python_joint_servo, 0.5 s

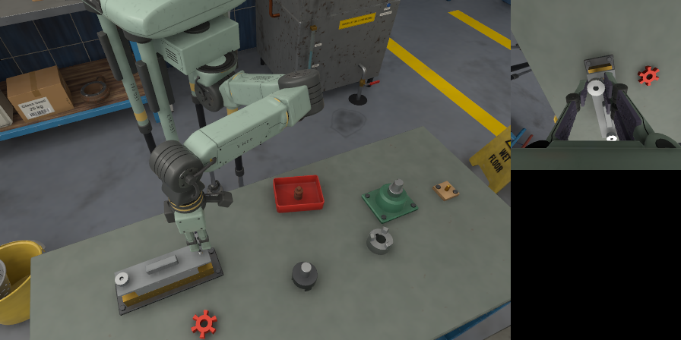R joints -6 115 81 93 64 98 -148, 583 -351 988, -1 1 -100, 85 -53 -1, 26. Torso joints 598. Base. Camera 958 -509 1670, -48 43 -77, 68 73 -2
arm.servo_j([-0.113, 2.009, 1.412, 1.618, 1.117, 1.703, -2.582])
arm.gripper.move(0.026)
torso.move(0.598)
base.move(0.000, 0.000, 0.000)

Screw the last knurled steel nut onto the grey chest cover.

arm.servo_j([-0.090, 2.017, 1.472, 1.601, 1.120, 1.647, -2.788])
arm.gripper.move(0.022)
